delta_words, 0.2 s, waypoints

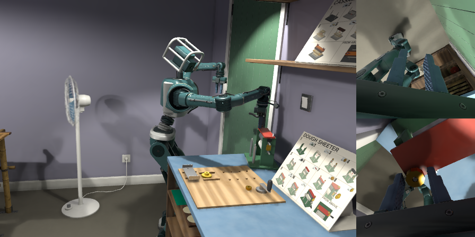R 516 423 1698, 0 100 -1, -32 -1 -95, 36. L 342 312 2330, 0 100 0, 82 1 -57, 27. Base. Camera 630, 1 23 97, 100 -4 0

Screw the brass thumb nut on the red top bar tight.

R right 0 tipaway 0 close 22 L right 0 B500500500
